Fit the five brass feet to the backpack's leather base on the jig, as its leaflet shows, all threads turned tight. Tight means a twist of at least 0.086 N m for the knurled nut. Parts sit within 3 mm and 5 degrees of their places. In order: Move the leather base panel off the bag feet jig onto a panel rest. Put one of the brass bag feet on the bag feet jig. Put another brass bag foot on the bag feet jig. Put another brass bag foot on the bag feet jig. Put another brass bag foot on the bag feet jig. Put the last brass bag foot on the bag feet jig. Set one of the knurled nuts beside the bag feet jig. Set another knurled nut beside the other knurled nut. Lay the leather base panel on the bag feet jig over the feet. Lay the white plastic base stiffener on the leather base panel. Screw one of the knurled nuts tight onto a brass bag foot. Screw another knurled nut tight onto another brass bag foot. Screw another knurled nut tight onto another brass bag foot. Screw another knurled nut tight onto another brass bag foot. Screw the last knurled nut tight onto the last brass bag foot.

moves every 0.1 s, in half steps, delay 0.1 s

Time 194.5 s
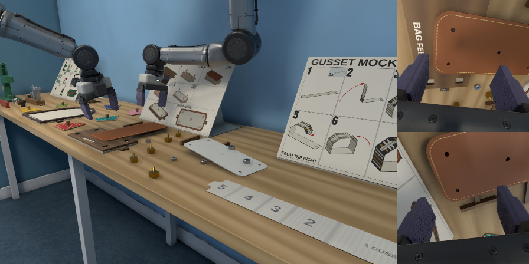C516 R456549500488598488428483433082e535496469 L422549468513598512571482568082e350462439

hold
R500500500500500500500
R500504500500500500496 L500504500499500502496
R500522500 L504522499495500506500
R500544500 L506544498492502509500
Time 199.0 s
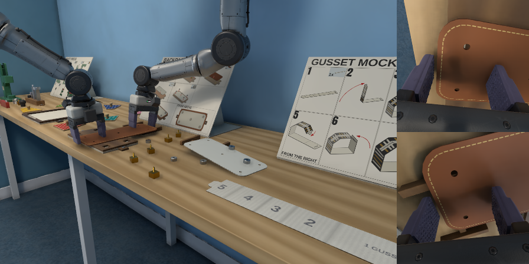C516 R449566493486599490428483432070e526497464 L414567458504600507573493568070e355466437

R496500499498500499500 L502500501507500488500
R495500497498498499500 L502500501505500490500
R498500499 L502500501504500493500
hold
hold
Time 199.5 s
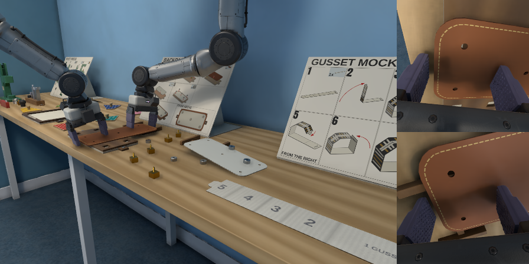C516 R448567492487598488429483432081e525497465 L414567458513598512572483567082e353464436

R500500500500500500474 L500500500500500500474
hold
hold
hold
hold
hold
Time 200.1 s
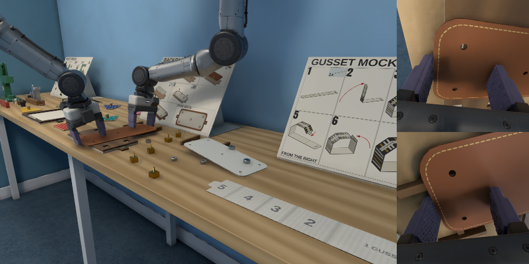C516 R448567493488599488428483432063e525497465 L414567458513599511572483567067e353464436

hold
hold
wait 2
R498474494499506502500e512500499 L505474515503506497500
R505450494499514502500 L504450526503512497500
R512456497499524502500 L500456542502524499500
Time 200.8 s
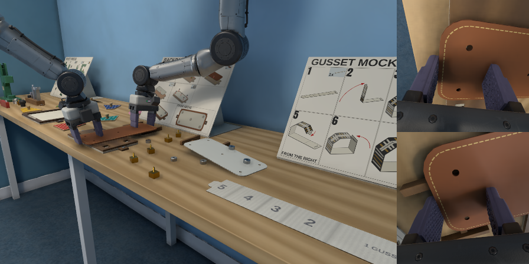C516 R449565493488599489427484434058e526497465 L413565458512599511573484566059e351463436

R519476494497532503500 L499474552502534499500
R522488496497538503500 L501488560501538498500
R519494494499538502500 L504494562501538498500e472514583
R517498493499538502500 L505496561501538498500
R514498492499538502500 L508498562503538497500
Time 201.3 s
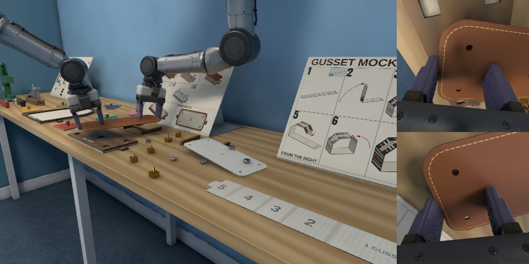C516 R456558493485599493411484458058e533497457 L411559470514599507589485542059e342463453

R512498492499538502500 L510498562503538497500
R510500491499538504500 L512498561501538496500
R506498492499538504500 L514498563501538496500
R504498493499538504500 L518498561501538498500
R504498493499538502500 L522498560501538498500
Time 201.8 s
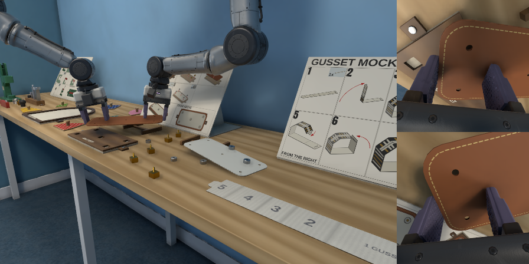C516 R461558492483599499402483491058e534497447 L411559485516599502598484508059e339465472

R502498493499538502500e492496467 L524498560499538496500
R496498495499538504500 L525496557499538496500
R494498495501540504500 L528496559501538496500
R493498496501538504500 L528498554501538496500
R491498497501538504500 L530498554499538496500
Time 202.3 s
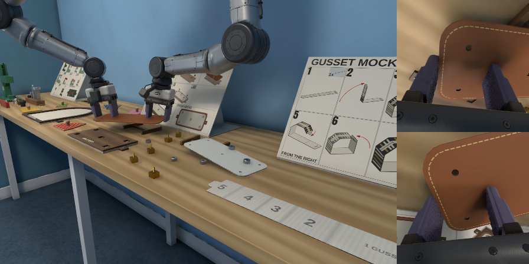C516 R464558490484599505405483527058e532496437 L415558502515599496595485474059e341468489

R490498501501538504500 L534500552499538498500
R487498500501538504500 L536502550499538498500e530514558
R486502502501538504500 L539504547499538496500
R485510505501536504500e468496484 L536510546499536496500
R485524506501526504500e477498499 L529526529499526496500
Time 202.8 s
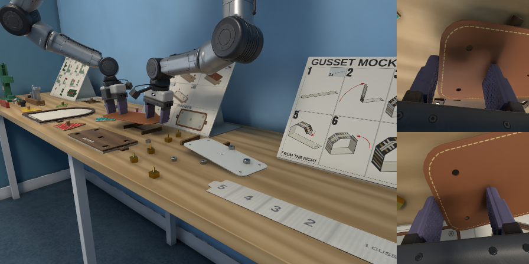C516 R463559489487599510420483558058e525494428 L421559517512599491580485442059e348471504

R489534505501514504500 L520538511499514496500
R491530505 L514532498
R493520506 L508522493
R494508508
L508504491
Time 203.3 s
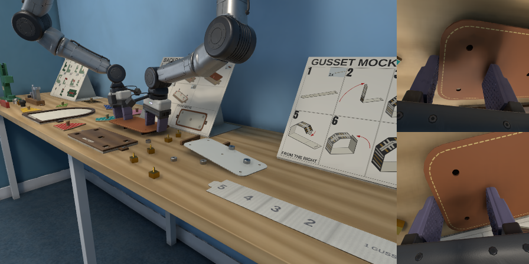C516 R462567489487599512428483568058e521494428 L424566522511599490572485432059e354474508

R493498506
hold
hold
R499498502502500501512 L503500497497500497511
R503498497 L500500500
L500500500
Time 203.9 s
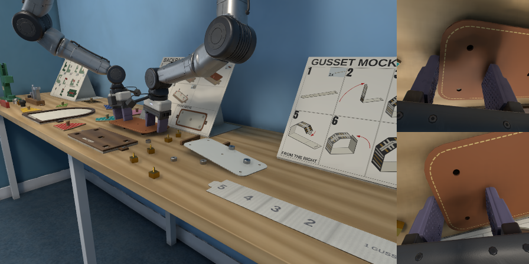C516 R462567489487598512428483567056e521494428 L424567522512599489572484432057e354474508

L500500500
hold
hold
hold
hold
R499466502503502503500 L500484500
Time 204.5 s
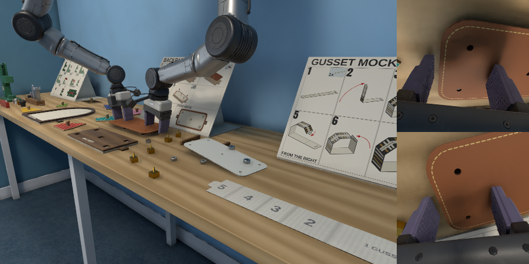C516 R462567489487598512428482567070e522494427 L424567522512599488572483432070e354474508

R498430509509506510500 L500468500
R494408521526514524500e529486456 L500452500
R489396534542524536500e532480447 L500444500
R489394541550528542500 L500440500
R489402541554526541500 L500444500
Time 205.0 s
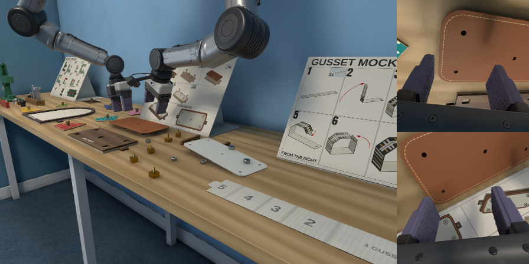C516 R461545494471588536444453568070e527491419 L424556522512599489572483432070e350470509

R492420536547522532500 L501454502
R495440526536518523500 L500468500
R496466514520510513500 L500484500
R499490502
hold
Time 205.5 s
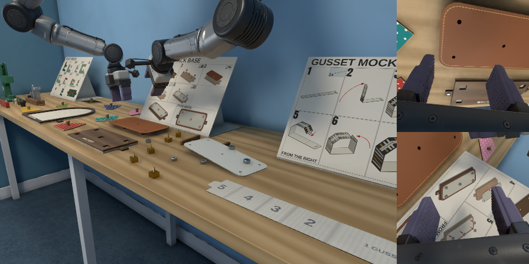C516 R459529501461565566468424556070e526485406 L424547522512599489572483432070e346466510

hold
hold
B498497500
B494490500
B490483500
B486476500
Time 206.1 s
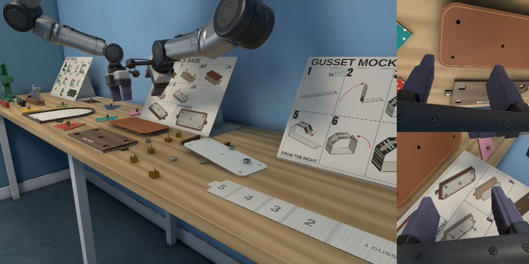C516 R460529500461564566468423556070e527485405 L425546521512599489572483432070e347466509

B482469501
B479463501
B476458501
L502500499 B472454500
B470449500
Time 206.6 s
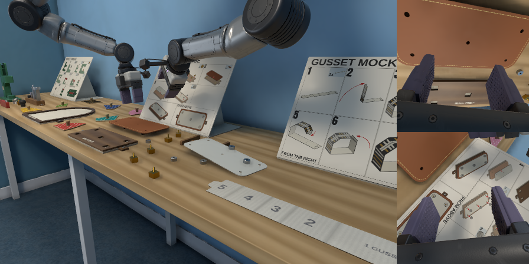C516 R475529486461564566467424556070e542485391 L440547507513599488572483433070e362466495

B468445501
B466443501
B466441501
B465439501
B464439501
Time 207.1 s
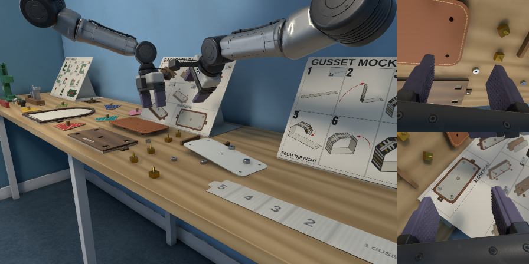C516 R500529461461564566467424556070e567485367 L465547482512599488572483433070e387466470

B464440501
B465442501
B467443500
B469446500
B470450501
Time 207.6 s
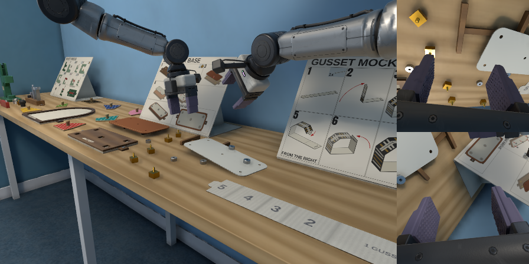C516 R528529435461565566467424556070e595485342 L492547456513599488572483433070e415466444

B473455501
B476459501
B479465500
B482471500
B486477500
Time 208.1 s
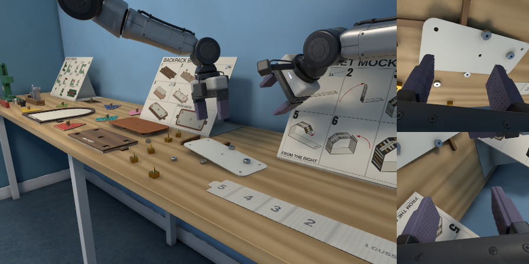C516 R548529416461564566467424555070e615485322 L513547437513599489572483433070e435466425

B491483501
B495491500
hold
hold
hold
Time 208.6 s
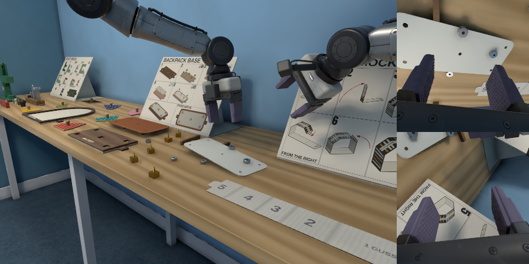C516 R555529410461564566467424555070e622485316 L519547431513599489572483433070e441466418

hold
hold
hold
hold
E504500
E522500
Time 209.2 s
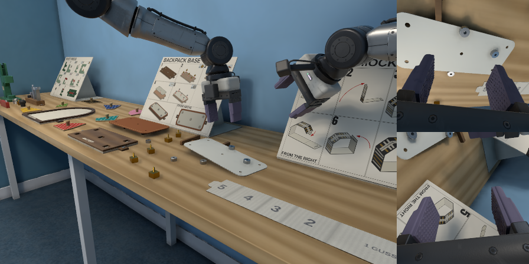C516 R554529410461564566467424555070e622485316 L519547431513599489572483433070e441466419

E551500
E585500
E615500
E636500
E645500
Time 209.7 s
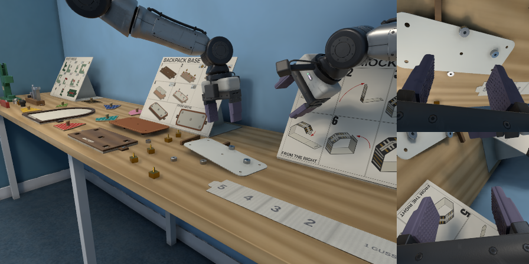C516 R554529410461564566467424555070e622485316 L519547431513599489572483433070e441466419

E642500
E626500
E601500
E567500
hold
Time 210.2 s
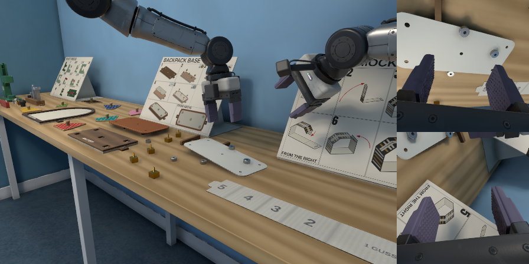C516 R554529410461564566467424555070e622485316 L519547431513599489572483433070e441466419

hold
hold
hold
hold
hold
L497500500498502501466
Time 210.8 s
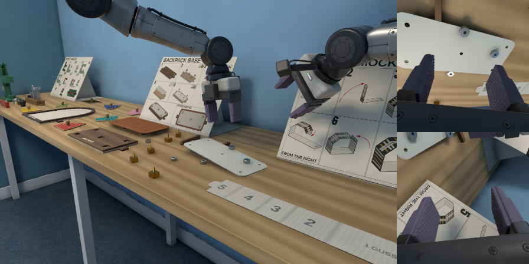C516 R554529410461564566467424555070e622485316 L519547431513599489572483433070e441466419

L486502499495514507500
L472504497492528515500
L458506496488544523500
L448506497487556532500
L439506499488562536500
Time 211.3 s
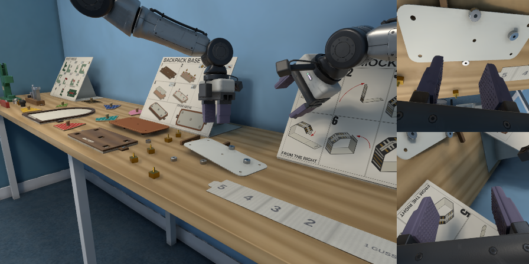C516 R554529410461564566467424555070e622485316 L512548430495598480555486418045e442465422

L438506500491564539500
L439504502496564539500
L441504505501564538500
L440506506505564537500
L440506506509564539500
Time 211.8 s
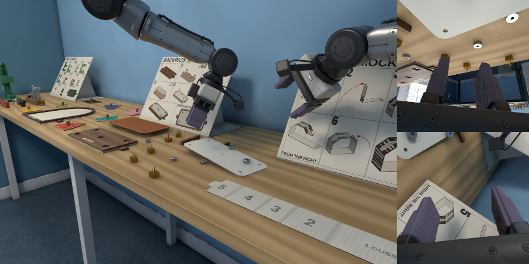C516 R554529410461564566467424555070e622485316 L495549431452587493502493400036e447466429

L438508507512564537500
L437508508517564533500e504500505
L430512509521564532500e498498501
L430516509523560528500
L433518507518550522500
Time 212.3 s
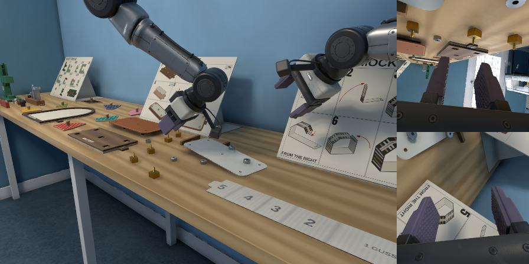C516 R554529410461564566467424555070e622485316 L477552433436566540446499416036e448467430

L442518502514534514500
L467510501508518506500
L490504501
hold
hold
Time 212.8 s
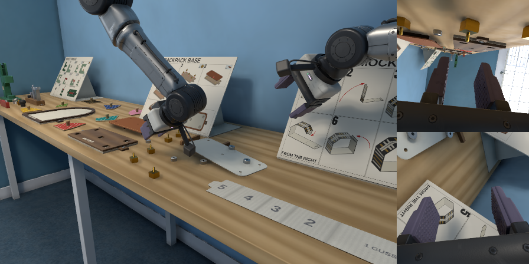C516 R554529410461564566467424555070e622485316 L467555434441556559429500430036e446466428

L499502498500510500500
L499506498500520500500
L499510498500528500500
L498514501500532500500
L497522505500530500500
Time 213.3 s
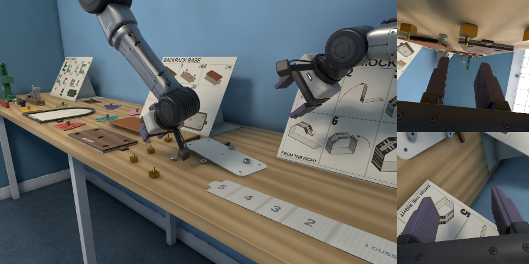C516 R554529410461564566467424555070e622485316 L467557434452556568419500442036e446466427

L495528509500524500500
L495534512500514500500e517512504
L493534514
L496520511
hold
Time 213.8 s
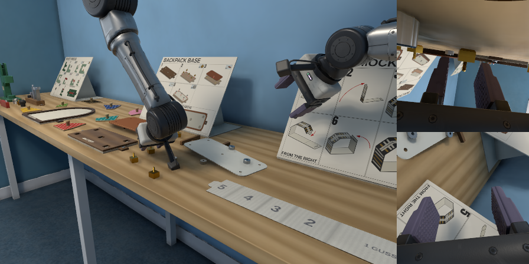C516 R554529410461564566467424555070e622485316 L465564437462555574411500455036e449469428

hold
L500500500499500498474
hold
hold
hold
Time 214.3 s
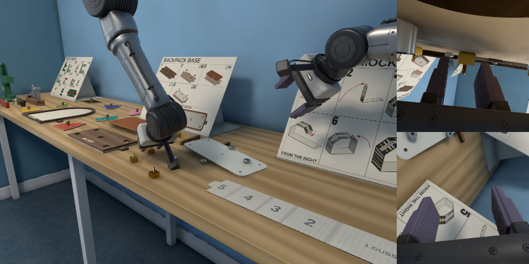C516 R554529410461564566467424555070e622485316 L465565437463556574411500455033e449469428

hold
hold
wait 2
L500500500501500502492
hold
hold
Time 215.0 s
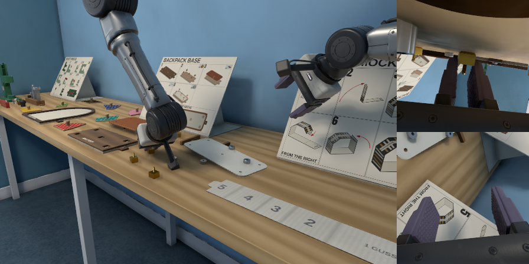C516 R554529410461564566467424555070e622485316 L465565437462556574411500455017e449469428

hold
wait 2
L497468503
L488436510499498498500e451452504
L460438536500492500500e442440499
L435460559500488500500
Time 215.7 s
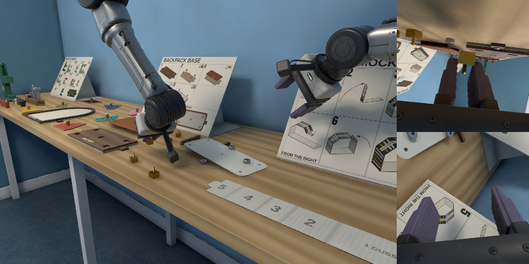C516 R554529410461564566467424555070e622485316 L463556438461557573412500453018e444464428

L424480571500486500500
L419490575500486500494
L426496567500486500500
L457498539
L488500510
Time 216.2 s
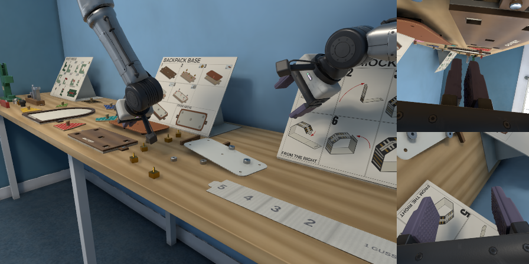C516 R554529410461564566467423555070e622485316 L443552457452556568418500442010e435451429

hold
hold
hold
L522498476500506500526
L547498453500512500500
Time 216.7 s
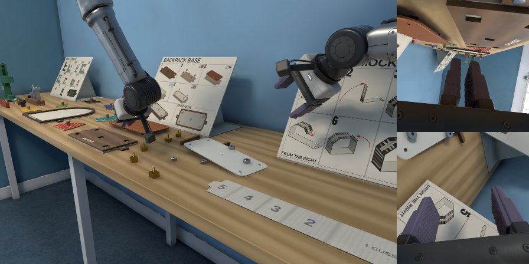C516 R554529410461564566467424555070e622485316 L443552456453556568418500443014e434451429

L563502435500516500500
L566506429501516502500
L560514437503512500500
L547518450502508499500
L525512474500504500500
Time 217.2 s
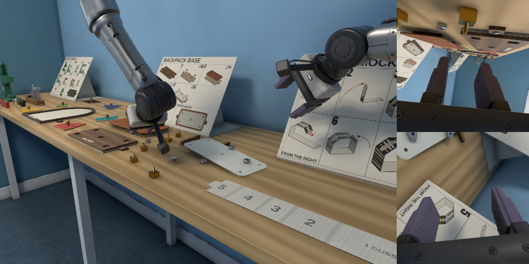C516 R554529410461564566467424555070e622485316 L460554439461556574411500454036e438458426

L506504492
Le504500507
hold
hold
L496522508500498500500
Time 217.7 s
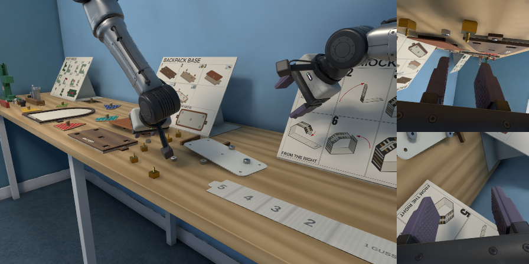C516 R554529410461564566467424555070e622485316 L462555437462556574411500455036e440461426

L493544519500496500500
L492548522
L493538516
L494520508
L498506504
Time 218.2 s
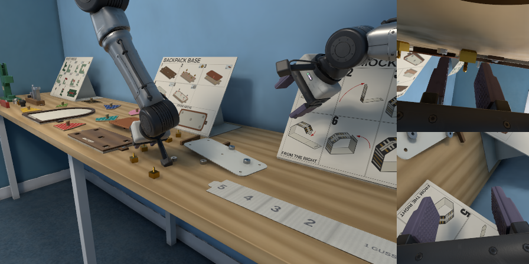C516 R554529410461564566467424555070e622485316 L460565442461555574412500453036e445466426

hold
L500500500500500500474
hold
hold
hold
hold
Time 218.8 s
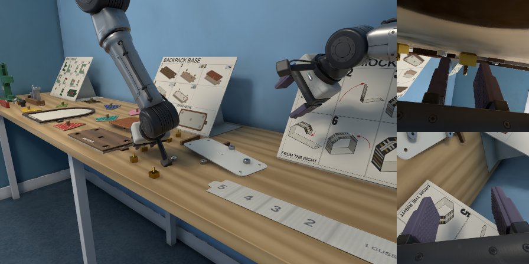C516 R554529410461564566467424555070e622485316 L460565442461556573412500453029e445466426

hold
hold
hold
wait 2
L497470503
L491440508500498500500
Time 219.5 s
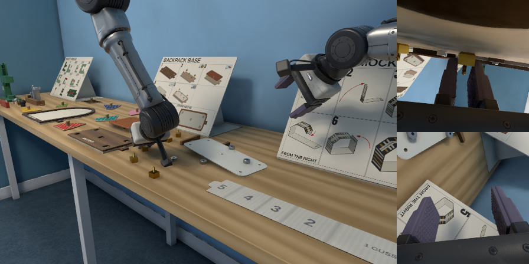C516 R554529410461564566467424555070e622485316 L460564442461556573412500453017e445466426

L467440530500494500500
L446456550500490500500e464444517
L432474565500486500500e474452516
L426490567500486500500e482464513
L424496568500486500500
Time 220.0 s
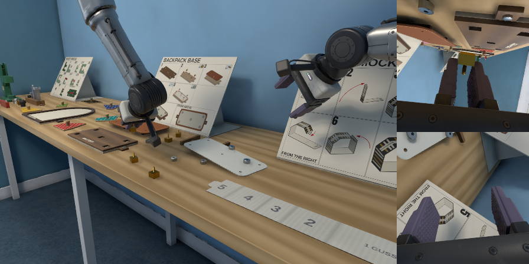C516 R554529410461564566467423555070e622485316 L447552453455556570416500446017e436453429

L427496569500484500500
L426496570500484500500
L424498568500486500500
L424500568500486500500
L426502567500486500500
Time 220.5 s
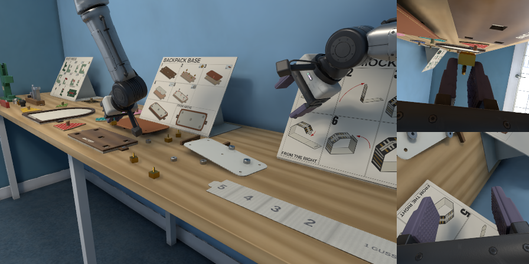C516 R554529410461564566467424555070e622485316 L426552472446556563424500435017e433447431

L427508569500488500500
L430516566500490500500e529522523
L441520557500492500500
L456518544500494500500
L477512522
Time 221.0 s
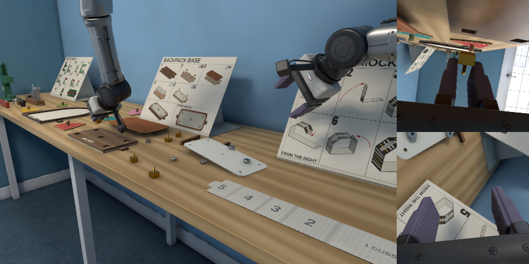C516 R554529410461564566467424555070e622485316 L408555489440556557431500427017e439452436

L494504505
hold
hold
hold
L500518500500498500500
L500532500
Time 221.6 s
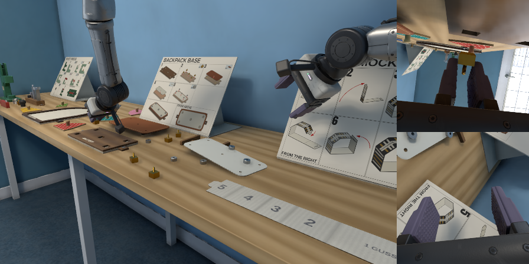C516 R554529410461564566467424555070e622485316 L405557491439556557432500427017e441454436

L504530499
L502518499
L497512500
L500510500
L500508500
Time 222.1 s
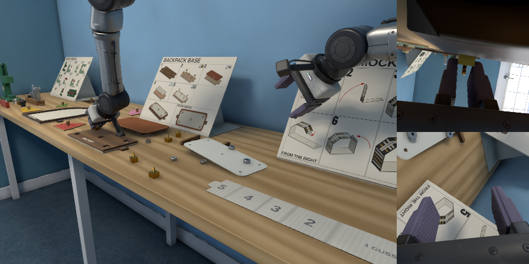C516 R554529410461564566467424555070e622485316 L406563491439556556432500426017e448462436

hold
hold
hold
L500500500
hold
hold
hold
L500500500500500500519
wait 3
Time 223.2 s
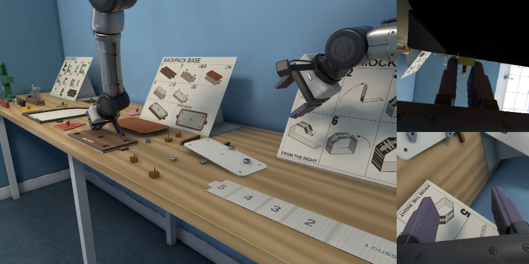C516 R554529410461564566467424555070e622485316 L406563491439556556432500426020e448463435

hold
hold
hold
hold
L512472498500502500500
L526448494500508500500
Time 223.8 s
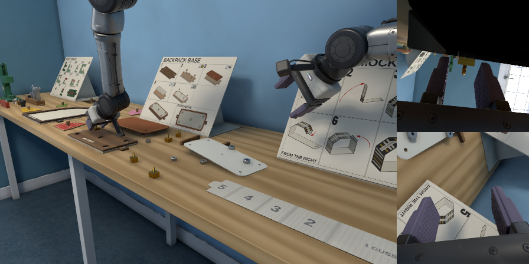C516 R554529410461564566467424555070e622485316 L406563491439556556432500426036e448463435

L551448489500520500500
L584468482500530500500
L606484477500534500500
L607490476501536502500
L604492475501538502500e497492503
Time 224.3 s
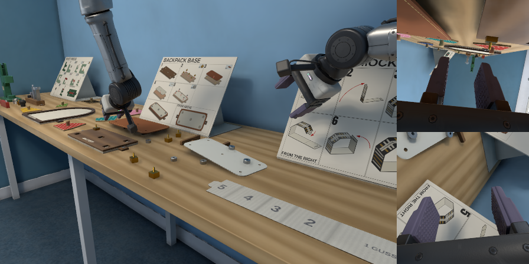C516 R554529410461564566467424555070e622485316 L426553486453556568417500444036e437449435

L606492474502538499500e501498504
L609492477502536499500e504500505
L606494474500536500500e507504505
L606496474500536500500e511510507
L606498474500534500500e515514508
